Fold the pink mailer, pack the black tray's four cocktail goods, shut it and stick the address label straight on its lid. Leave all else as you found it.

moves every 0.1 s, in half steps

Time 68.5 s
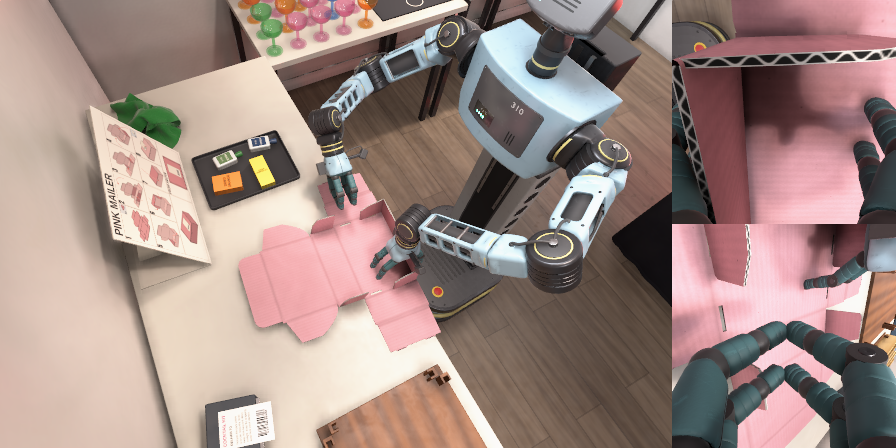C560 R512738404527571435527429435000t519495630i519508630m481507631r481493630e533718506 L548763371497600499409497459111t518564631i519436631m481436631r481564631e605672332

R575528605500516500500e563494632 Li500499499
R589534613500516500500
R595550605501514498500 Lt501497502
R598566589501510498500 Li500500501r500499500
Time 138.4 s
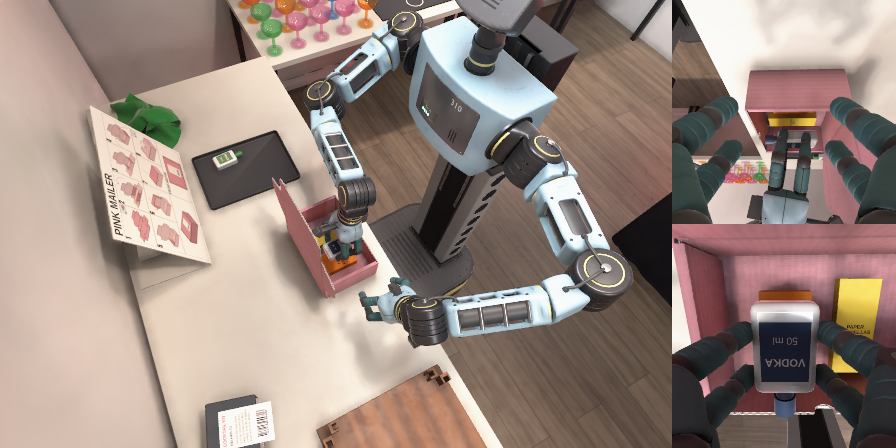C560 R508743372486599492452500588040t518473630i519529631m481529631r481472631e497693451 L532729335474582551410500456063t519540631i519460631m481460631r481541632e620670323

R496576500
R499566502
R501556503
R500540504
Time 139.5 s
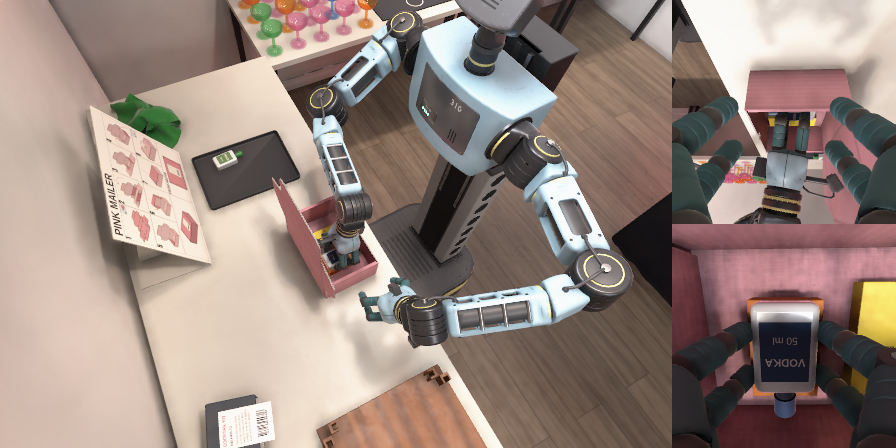C560 R507755372486599492452500588041t518472630i519529631m481529631r481472631e499699451 L532729334475582551410500456063t519540631i519460631m481460631r481541632e620670323

R505460504t500498500i500502500m500502500r500498500
R507424508t500496500i500504500m500504500r500496500
R506396520t500493500i500507500m500507500r500493500
R500390538i500507500
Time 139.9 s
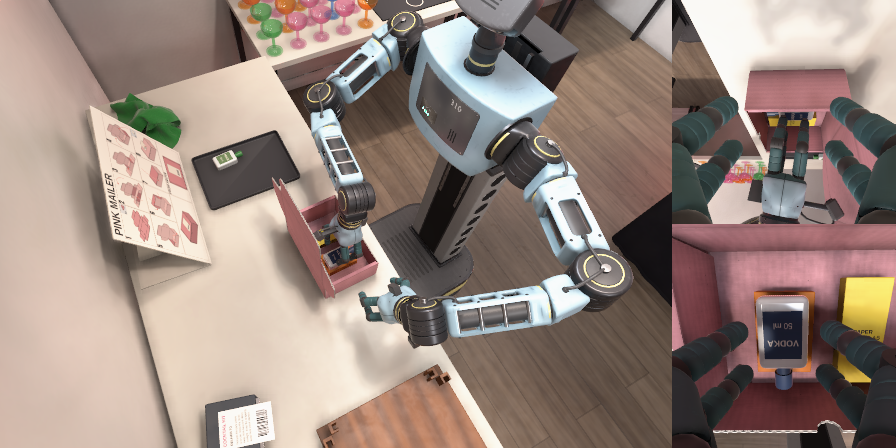C560 R508744373486599492452501588052t518466630i519534631m481534631r481466631e497695452 L532729334474582552410500456063t519540631i519460631m481460631r481541632e620670323

R480412572t500496501i500504500m500504500e457480551
R460442607i500501500r500498500
R443470634
R435486648503500499500
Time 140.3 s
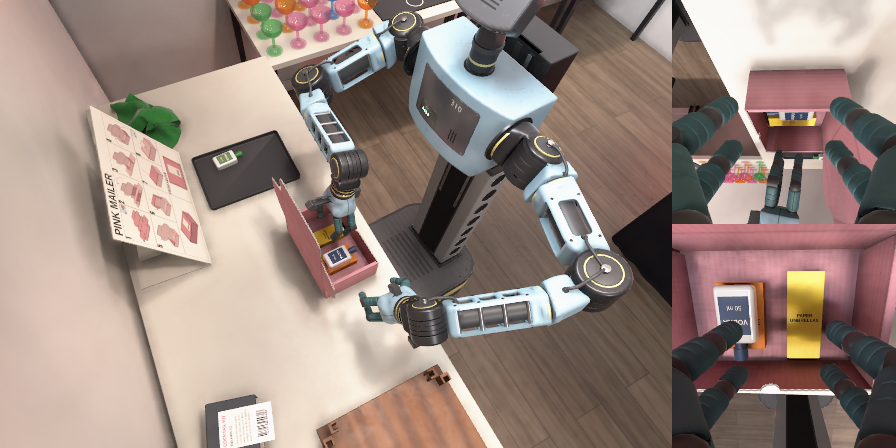C560 R502735389486599491452501588057t518464631i519537631m481536631r481464631e489693463 L532729334474582552410500456063t519540631i519460631m481460631r481541632e620670323

R432494654
R430498653
R427500651
R418500647503498499500
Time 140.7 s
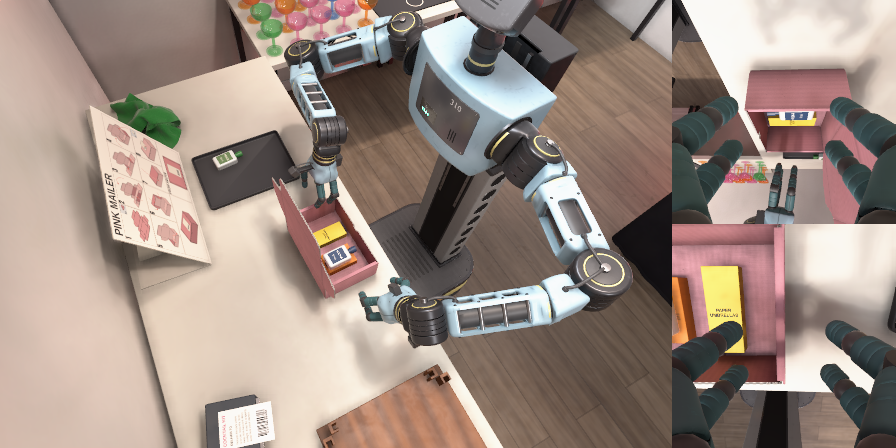C560 R492734409486599491452501588057t518464631i519537631m481536631r481464631e483693488 L532729335474582552410500456063t519540631i519460631m481460631r481541632e620671323

R405500637
R389500623
R373500605
R361500588502498501500
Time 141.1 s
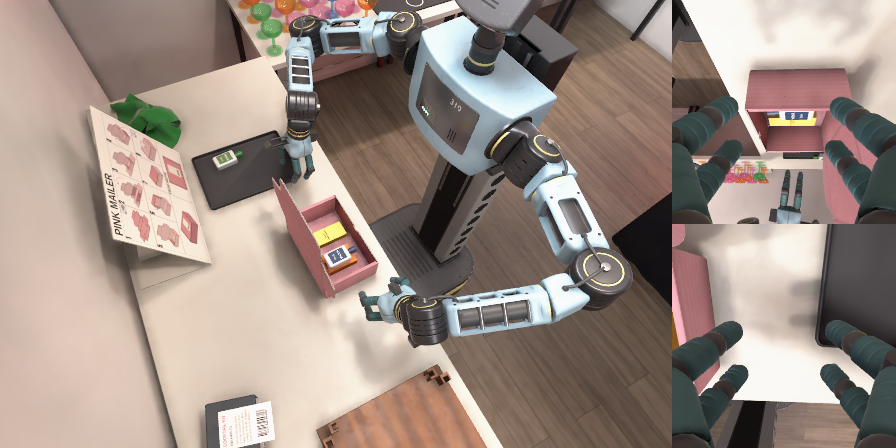C560 R473734431487599492451501587057t518464631i519537631m481536631r481464631e484690510 L532729335474582551410500456063t519540631i519460631m481460631r481541632e620671323

R353502576
R348504567
R347506565499498502500
R347510565
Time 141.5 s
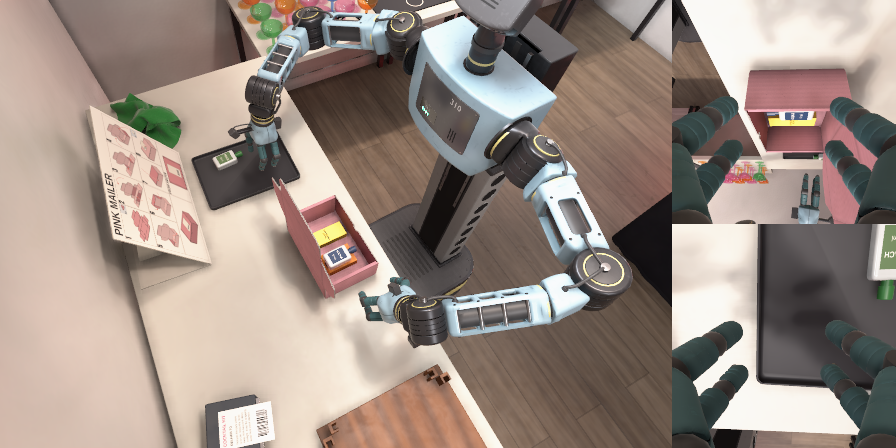C560 R449735441487599492450501586057t518464631i519537631m481536631r481464631e486688516 L532729335474582551410500455063t519540631i519460631m481460631r481541632e620671323

R348512563499498502500
R346516562501498503500
R347516560501498503500
R355518557
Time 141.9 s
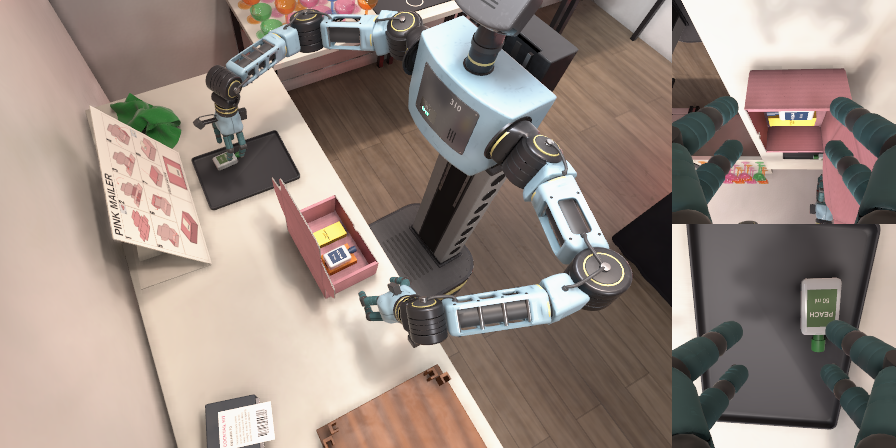C560 R428737450488599492449501586057t518464631i519537631m481536631r481464631e484687513 L532729335474582551410500455063t519540631i519460631m481460631r481541632e620671323

R397512543
hold
R480502511
hold
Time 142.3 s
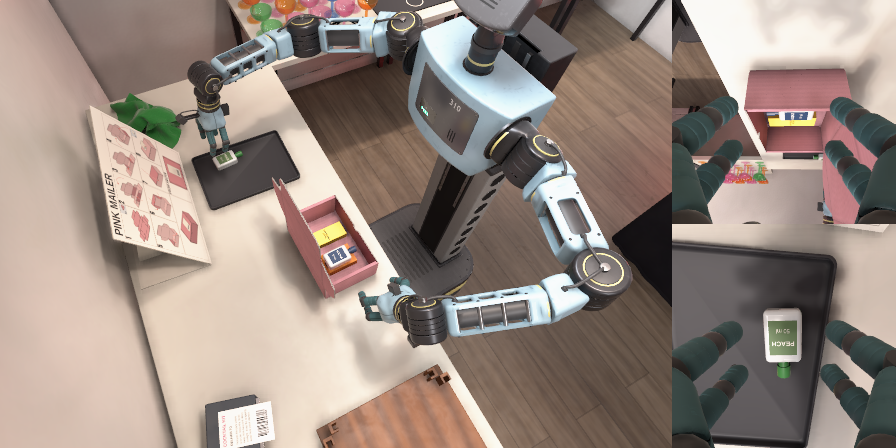C560 R415739455487599492448501586057t518464631i519537631m481536631r481464631e483687507 L532729335475582551410500455063t519540631i519460631m481460631r481541632e620671323

hold
hold
R511534505500498500500
R521568507500496500500
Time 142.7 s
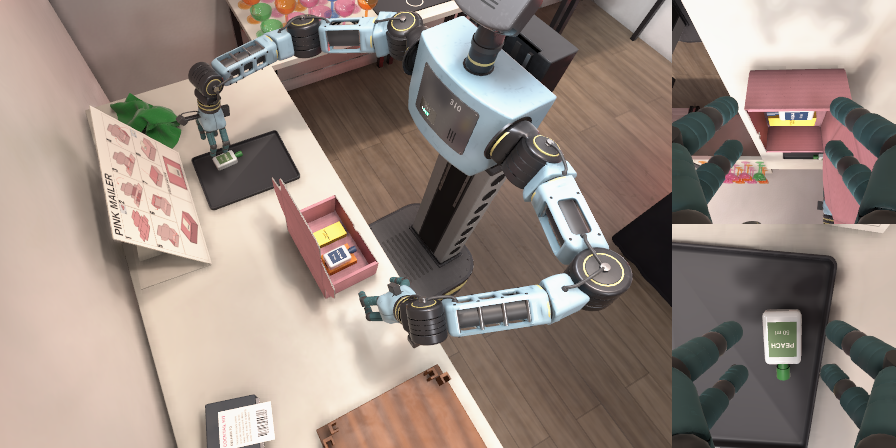C560 R415740455487599492448500586057t518464631i519537631m481536631r481464631e483687507 L532729335475582551410500456063t519540631i519460631m481460631r481541632e620670323

R526592510
R524592509499496502500
R518582508
R511568505
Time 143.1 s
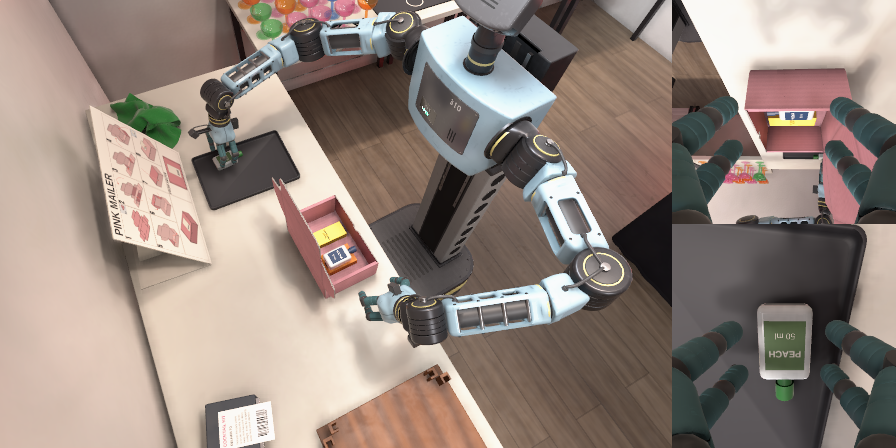C560 R418755456487599491447500584057t518464631i519537631m481536631r481464631e485692510 L532729335475582551410500456063t519540631i519460631m481460631r481541632e620671323

R507546503
R504524502
hold
hold
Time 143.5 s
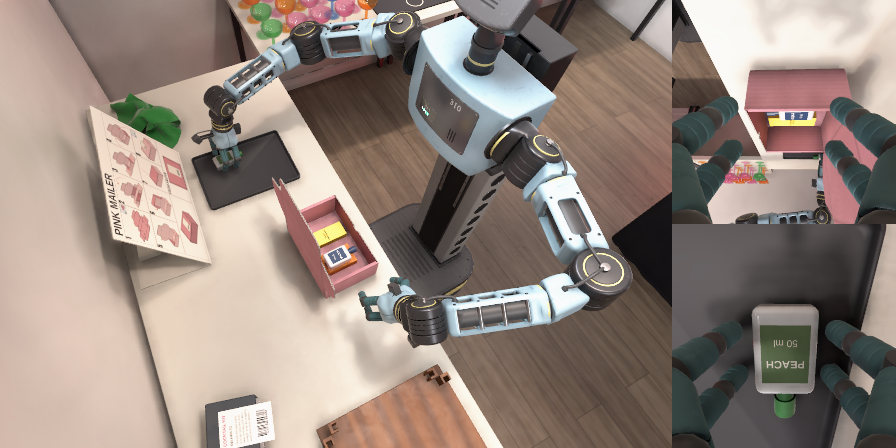C560 R419760457486599491446500584057t518464631i519537631m481536631r481464631e485694509 L532729335475582551410500456063t519540631i519460631m481460631r481541632e620671323

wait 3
R502500501t500505500i500495500m500495500r500505500
R502502501
Rt500505500i500495500m500495500r500505500
R502502501t500505500i500495500m500495500r500505500
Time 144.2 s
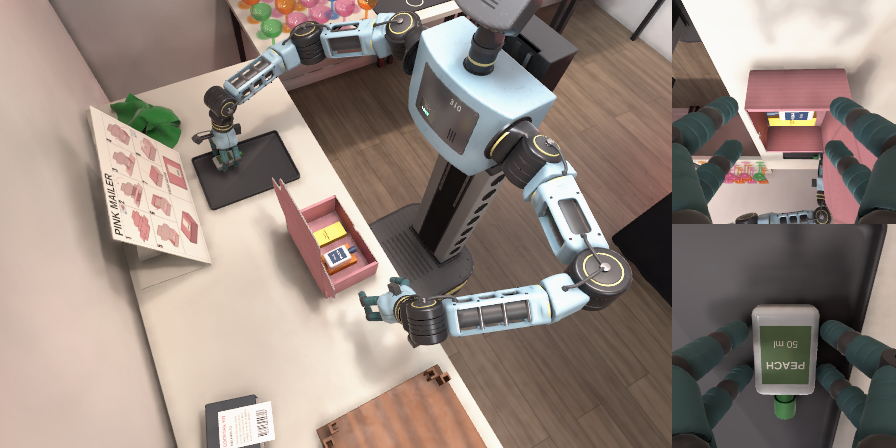C560 R419760456486599491446500584048t518468631i519533631m481532631r481468631e485694509 L532729335475582551410500456063t519540631i519460631m481460631r481541632e620671323

R502502501t500505500i500495500m500495500r500505500
R502500501t500506500i500495500m500495500r500505500
R501482503t500501500i500499500m500498500r500501500
R501460503t500507498i500490498m500490498r500510498
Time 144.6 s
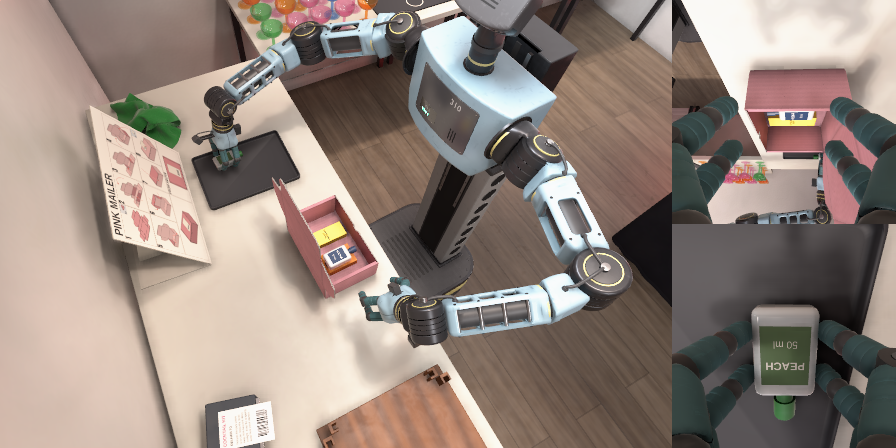C560 R419760456486599491446500584043t518472632i519531631m481530631r481471631e485694509 L532729335475582551410500456063t519540631i519460631m481460631r481541632e620671323

R504426502t500512496i500480495m500480495r500519495
R512402497t500516495i500475493m500475493r500524493
R542396484
R575404470501502498500m500476492r500522493
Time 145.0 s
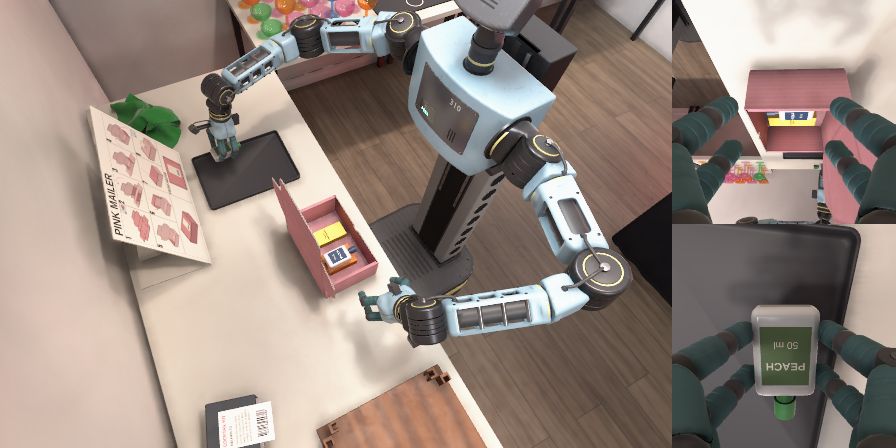C560 R420747456486599491446500584040t518473631i519529631m481529631r481472631e485690512 L532729335475582551410500456063t519540631i519460631m481460631r481541632e620671323

R608424455
R630440445501504498500
R644456440
R652466437499504497500
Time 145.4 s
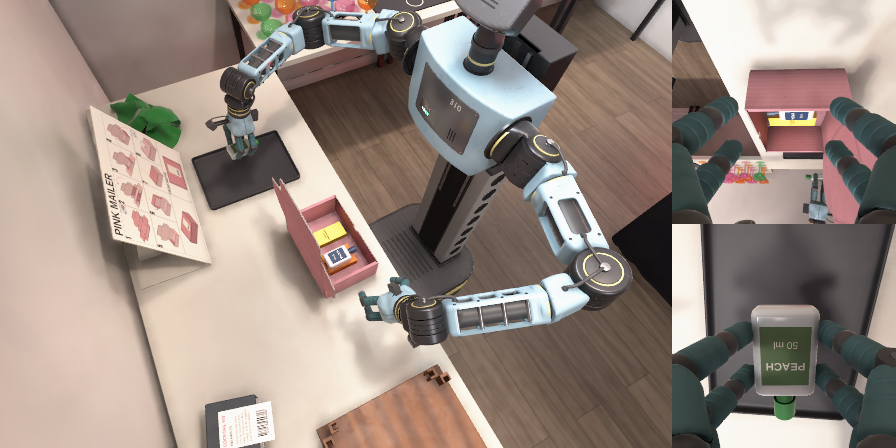C560 R435737449486599492447500585040t518473631i519529631m481529631r481472631e486687518 L532729335475582551410500456063t519540631i519460631m481460631r481541632e620671323

R654476436499504497500
R655486434499504497500
R653494434501504498500
R651500430501504498500
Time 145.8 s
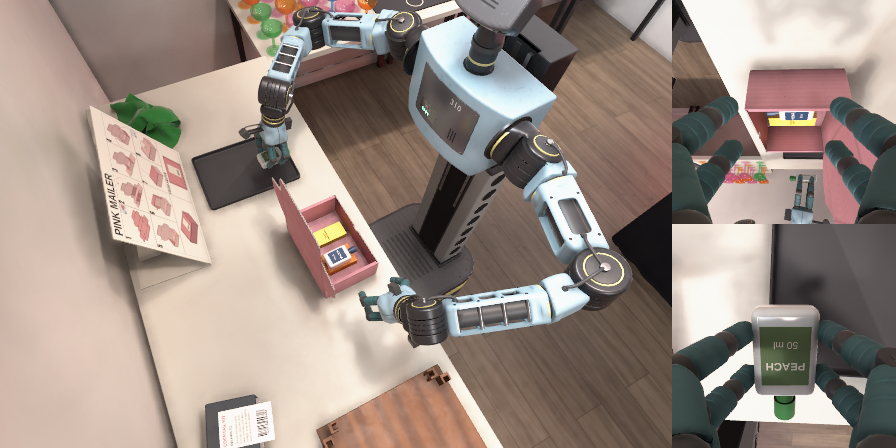C560 R459734439486599492449500586040t518473631i519529631m481529631r481472631e486688516 L532729335475582551410500456063t519540631i519460631m481460631r481541632e620670323

R642504420
R630506408499504497500
R612508390
R594508380
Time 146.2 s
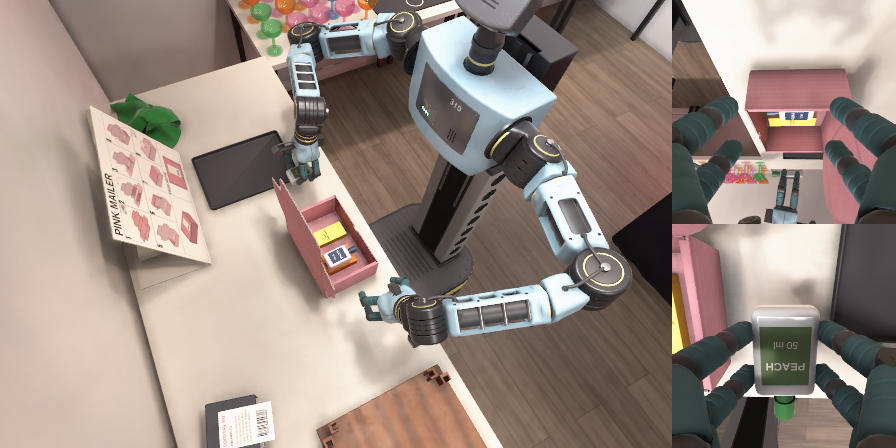C560 R483735423486599493452500587040t518473631i519529631m481529631r481472631e483692503 L532729335475582551410500456063t519540631i519460631m481460631r481541632e620670323

R579508371
R567508368
R561508365
R554508371
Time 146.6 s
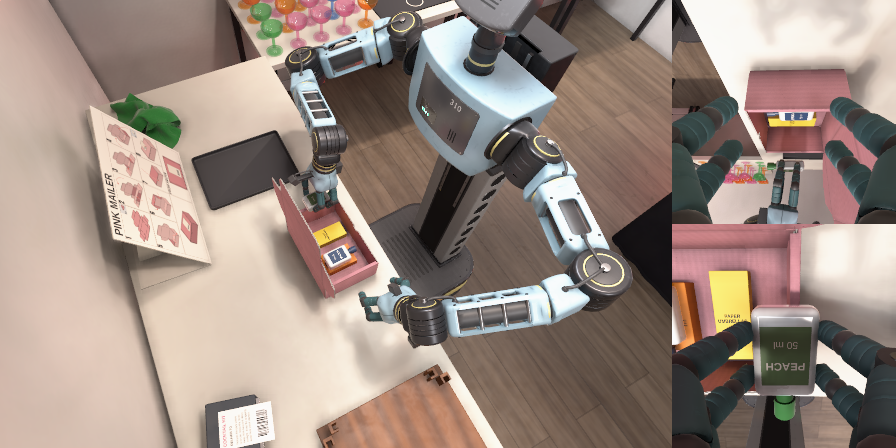C560 R494736402487599493452500588040t518473631i519529631m481529631r481472631e484695480 L532729334475582551410500456063t519540631i519460631m481460631r481541632e620670323

R541506406
R524502447
hold
hold
